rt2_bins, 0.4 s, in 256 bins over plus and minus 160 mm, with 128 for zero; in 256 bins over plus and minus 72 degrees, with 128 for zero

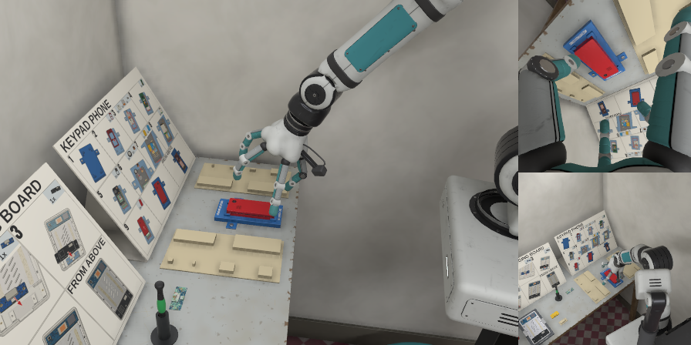R 545 -65 893, 43 -5 -90, 89 20 41, 114, tips 0 -65 147, 111 -36 131, 38 53 147, -38 53 147, -111 -36 131. Camera 332 740 1439, 22 -81 -55, -95 -29 5

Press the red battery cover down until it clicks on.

0 119 128 135 127 125 128 69 128 128 128 128 128 128 128 128 128 128 128 128 128 128 128
